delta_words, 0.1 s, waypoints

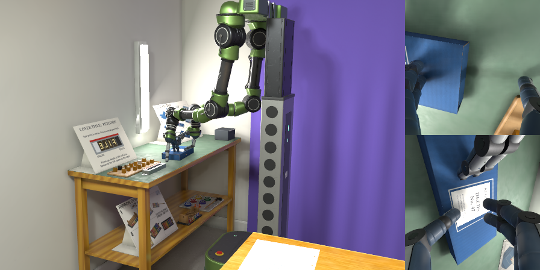R -116 551 2547, -57 80 21, -75 -60 27, 31, tips 0 -26 146, 12 23 147, -12 23 147. L -175 581 2433, 4 99 16, -30 17 -94, 126, tips 0 75 146, 12 -74 146, -12 -74 146. Base. Camera 618, 0 19 98, 100 -1 0

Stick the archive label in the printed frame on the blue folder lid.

R left 6 down 4 away 3 tipleft 1 close 1t500500500i500501500m500501500 L right 4 down 11 near 2 tipnear 2 close 9t500499500i500506503m500506502 B500500500
